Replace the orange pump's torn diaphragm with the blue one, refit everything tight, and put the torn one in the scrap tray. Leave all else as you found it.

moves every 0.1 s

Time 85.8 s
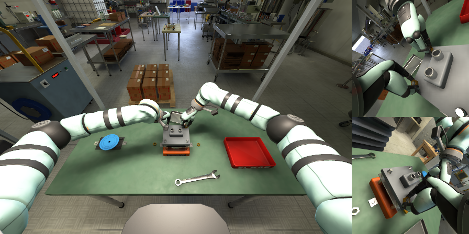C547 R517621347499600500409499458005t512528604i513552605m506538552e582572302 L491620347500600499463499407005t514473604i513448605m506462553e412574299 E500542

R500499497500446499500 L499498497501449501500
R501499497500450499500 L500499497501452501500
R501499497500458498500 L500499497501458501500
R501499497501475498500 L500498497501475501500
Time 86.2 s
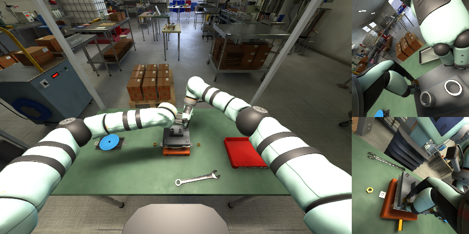C547 R517621347499600499460498408005t512527604i513551605m506538552e558567307 L491620347501600500533500405005t515473604i513449605m506462553e426576303 E500542

R501499497501490498500 Lt500488496
hold
hold
Rt502511497i502490497 Lt499491497i502512496
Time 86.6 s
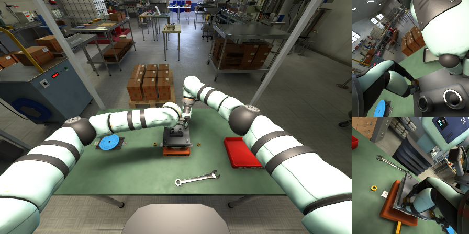C547 R517621347500600499468499405005t513527604i513551605m506538552e555567307 L491620347500600501539500408005t515473604i513449605m506462553e428576304 E500542

R501499497500502500500t501504499i501497499 L501499498499501501500t500497499i501504499
R501498497500512500500t500499500i500501500 L501498498499511500500t500501500i500499500
R501498497500525500500t500499500 L500497498500525500500t500501500i500499500
R501498497501538500500t500499500i499502500e544515495 L500497499500538500500t500502500i500499500
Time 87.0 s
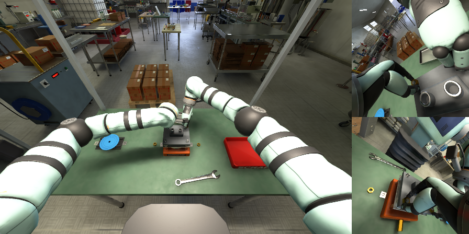C547 R517621346500600499450499413008t512525605i513552605m506538552e562568307 L491620347500600500521500402007t515474604i513446606m506462553e424576302 E500542

R501497497501548500500t501498500i500503500 L500497499500547500500t500503500i500499500
R500497498500552501500i500503500 L501497499500551500500t500503500i500498500
R500498498500553501500t501499499 L501498499500551499500t500502500i500499499
R500498499501554501500t500499500m500499503 L500498500500549499500
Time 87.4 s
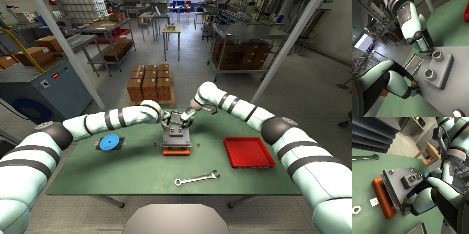C547 R516621347501600500404501472011t513523604i513555605m506538552e585575301 L491620347499600500449499414011t515477604i513444606m506462553e410574298 E500542

R500499499501553501500i500501500m500498506 L500499500500547499500t499500500m500501504
R500498500500551501500m500499507 L500498499499546499500t499501500i500499500m500500505
R500498500500548501500 L500498498499546499500t498501500m500500506
R500498500501545501500m500500502 L501498498500548499500m500500502
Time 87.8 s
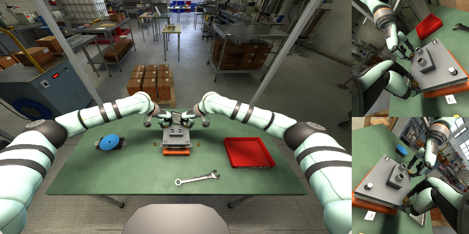C547 R516621347501600499412501547012t513522605i513556605m506536559e597573296 L491620347499600500405499468012t514478604i513443605m506463557e409572299 E500542

R501498500501544501500m500500502 L500499499500551499500m499500502
R501498500501546500500 L500499499500553499500m499500502
R500499499501549500500m500500502 L500498499500553500500
R500499499501552500500 L500499499500553500500m500500502
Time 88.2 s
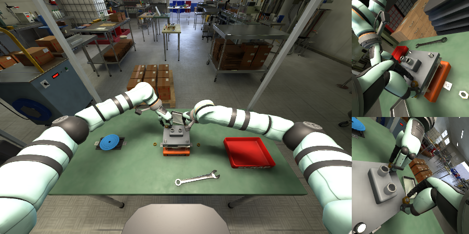C547 R517621347500600500464500593012t513522605i513557605m506536561e595574297 L491620347500600500411500546013t513478604i513443605m505463560e425573304 E500542

R500498499501552500500m500500502 L500499498500552500500m500500502
R500499499501549500500 L499499498501548501500
R499499498501542499500 L499500498501541501500
R499499497500524499500 L500499498501524501500m500500501
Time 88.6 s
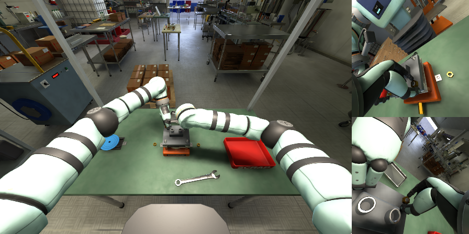C547 R517621347499600501535500594012t513522605i513557605m506536563e580577301 L491621347502600499463501593012t513478604i513443605m505463561e449568307 E500542

R500499498500508499500 L500498498501508502500
hold
hold
hold
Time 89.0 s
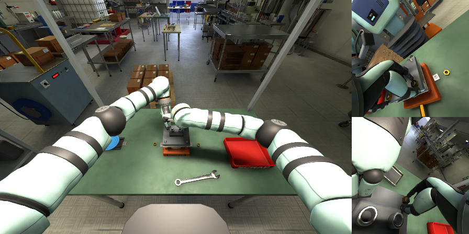C547 R517621347500600501542499591012t513522605i513557605m506536563e578577302 L491621347500600500470500595012t513478604i513443605m505463562e453567308 E500542

Rt500503500i500498500 Lt500498500i500502500
R499498498t500505500i500495500 L499498497t500496500i500504500
Rt500505500
Rt500505500i500495500 Lt500497500i500504500
Rt500503499i501496499m500501499 Lt500502500i500504500
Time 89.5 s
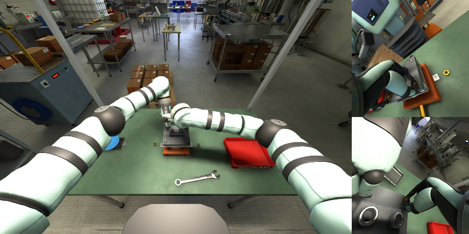C547 R517621347500600500542500591006t513526605i513554606m506536563e578577302 L491621347500600500470500595008t513475604i513446605m505463562e452567307 E500542

R500499499500498500500t501508497i502491497m500500498 L499498498500498500500t500498499i500503499
R500499499500488500500t501513495i502485494m500500497 L499498497500488500500t500491498i501508498m500500498
R500498499500476500500t501513495 L499498497500476500500t501487497i502511496m500500497
R499498499499464500500t500514495i502485495m500500497 L499498498500463500500t501487496i502511496
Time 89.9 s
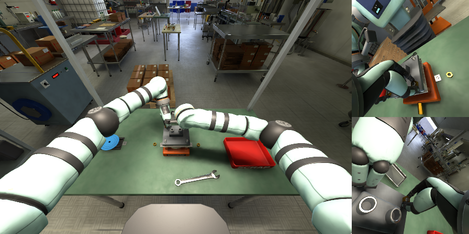C547 R517621347500600500524500597004t514528604i513552605m506536560e583578301 L491621347499600500452500588006t512474604i513449605m505463560e445569308 E500542

R499498499499454500500m500500497 L499498498500453500500t503486496i502511496m500500497
R499498499500449500500 L500498498501449499500e444511488
R499498499500448500500m500500497 L500498498501447499500t504485496i502513496m500500497
R500498499499451501500 L500498498500447499500t504485495
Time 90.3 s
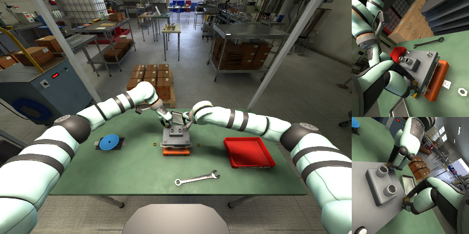C547 R516621347501600500451500587004t513528604i513552605m506537557e596575296 L491621347499600501405499531005t511474604i514449605m505463557e421573303 E500542

R499499498499453501500 L500498498500447499500
R499499497500453501500t502514496m500500498 L499498498500449499500m500500498
R499499497500453500500 L499499499500451499500
R499499497500451500500 L499499499500453499500
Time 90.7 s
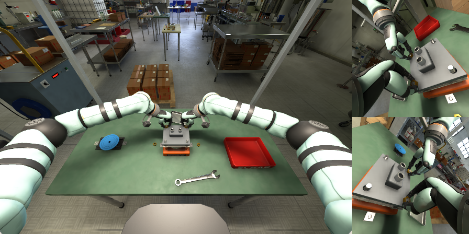C547 R516621347500600500406500534004t512528604i513552605m506537554e597572296 L491621347499600500411499455004t512472604i514448605m505463555e408570298 E500542

R499499497499448500500m500501499 L499498499501455499500t504487496m500500498
R499499497499447500500 L499498499501453500500
R500499497500447500500 L499499499500451501500
R500499497500447500500 L499499498500449501500
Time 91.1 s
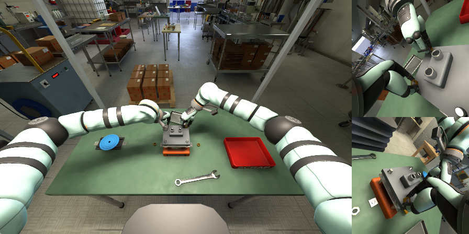C547 R516621347499600500410499457005t512527604i513551605m506537553e581573302 L491620347500600499462499408004t513472604i514448605m505463553e411571300 E500542

R500499498500448499500 L499499497501448500500
R500499498500451499500 L500499498501451501500
R500499497501458499500 L500499498501458501500
R501499497501475498500 L500499498501475501500
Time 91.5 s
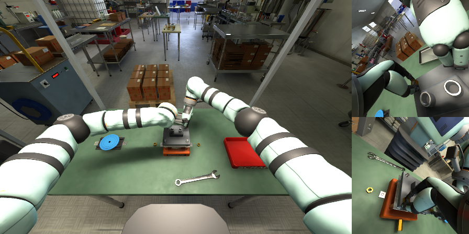C547 R516621347498600499461499408005t513527604i513551605m506538553e558568307 L491621347501600500533500406004t514472604i514448606m505463553e426572304 E500542

L500499498
Rt502516494i502487495m500500499
hold
Rt501512496i501490496 Lt501491497i501511496m500499500
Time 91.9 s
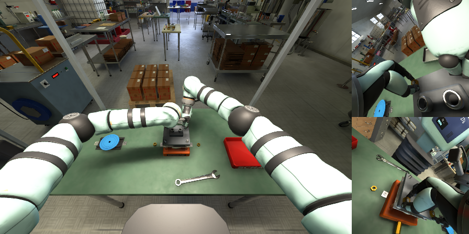C547 R516621347500600499467499405005t513527604i513551605m506538553e554567307 L491621347500600500540500408004t514472604i514448606m505463553e428572305 E500542

Rt500504499i500497499m500500501 Lt500497499i500504499m500499500
R501499497500501500500t500499500i500501500m500500501 L500499498500502500500t500501500i500499500m500501500
R501498497500511500500t500499500i500501500 L500498498500512500500t500501500i500499500m500501500
R501498497500524499500t500498500i500502500 L500497499500524500500t500502500i500498500
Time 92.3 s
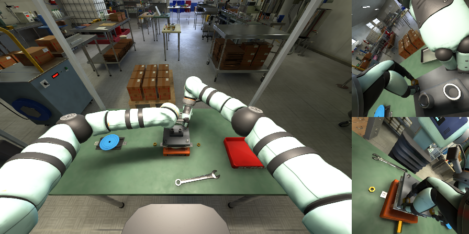C547 R517621347500600499456499410008t513525605i513553605m506538553e557568307 L491620347500600500527500404007t514474604i513446606m505463553e426572304 E500542

R500497498501538499500t500498500i500502500 L500497500500537500500t500503500i500498500
R500497498501548500500t501497500i500503500 L500497500500547500500t500503500i501498500
R501498497501552501500e556510488 L500497499500552500500
R500498498500553501500 L500497499500552499500i500499500m500500501
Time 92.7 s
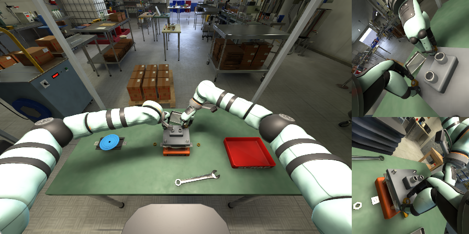C547 R516620346501600500408501462012t514522605i513556605m506538553e580572303 L491620347499600500457499410011t514477604i514444606m505463553e412572300 E500542

R500498499500553501500t500499500m500499503 L500498500500549499500t499501500m500500505
R500499499501553501500t499500500i500501500m500499506 L500498500500546499500m500501506
R500499499501551501500m499499506 L501498499500545499500i499500500m500501506
R500498500501548501500m499500505 L501498498500545499500m500500505
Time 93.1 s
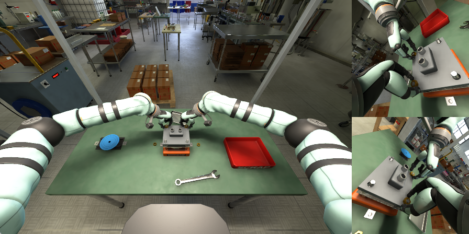C547 R516621347501600500408501539013t513521605i513557605m505536559e596571297 L491620347499600500409499459011t514477604i513443606m505464560e408569299 E500542

R500498501501546501500m500500503 L500498498499548499500m500499503
R501498500500545501500m500500502 L500499498499551499500
R501498500500547500500 L500499499500553499500t499501501
R500499500501550500500 L500499499500553500500m500500501
